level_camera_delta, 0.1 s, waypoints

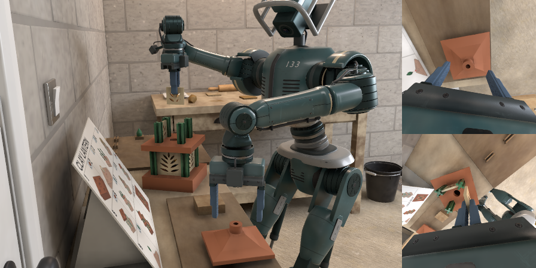R -90 179 1319, 0 100 0, 34 0 94, 5. L 68 376 789, -1 100 0, 98 1 -22, 84. Base. Camera 479, -1 24 97, 100 3 0

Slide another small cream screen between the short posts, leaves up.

R505517477500495500501 L500500500 B500500500
